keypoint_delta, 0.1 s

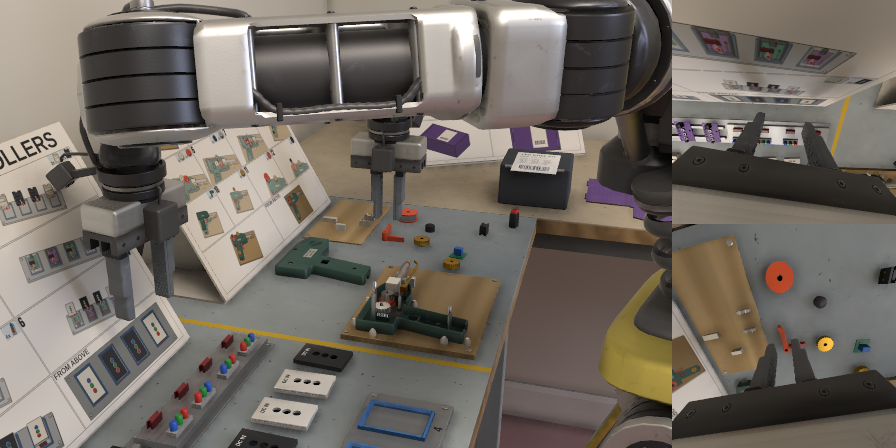R 80 450 1220, 0 100 -1, 95 0 -31, 21. L -212 395 803, 0 100 0, 49 0 87, 52. Base. Camera 495, 0 36 93, 100 1 0

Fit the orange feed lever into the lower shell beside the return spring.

R500509500500499501500500501 L500500500 B500500500
